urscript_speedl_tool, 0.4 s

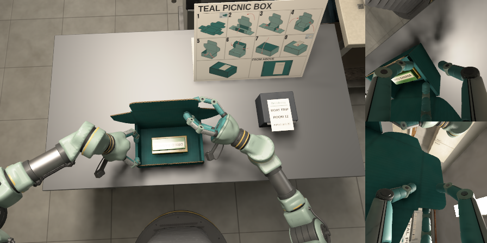R 23 786 238, -87 -17 47, 24 -97 9, 48, tips 0 -32 147, 27 16 146, -27 16 146. L -175 926 144, 28 96 3, -96 28 -6, 58, tips 0 37 146, 32 -20 146, -31 -19 146. Base. Camera 1016, 0 97 25, 100 0 0

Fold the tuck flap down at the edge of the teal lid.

speedl(in_tool([0.019, -0.002, 0.001, 0.00, 0.00, -0.68]), a=5) # right
rq_move(168) # right
set_thumb([0.000, 0.000, 0.000]) # right
set_index([0.000, 0.000, 0.000]) # right
set_middle([0.000, 0.000, 0.000]) # right
speedl(in_tool([0.000, 0.000, 0.000, 0.00, 0.00, 0.00]), a=5) # left
rq_move(154) # left
set_thumb([0.000, 0.000, 0.000]) # left
set_index([-0.002, 0.004, 0.002]) # left
set_middle([0.000, 0.000, 0.000]) # left
set_base([0.000, 0.000, 0.000])
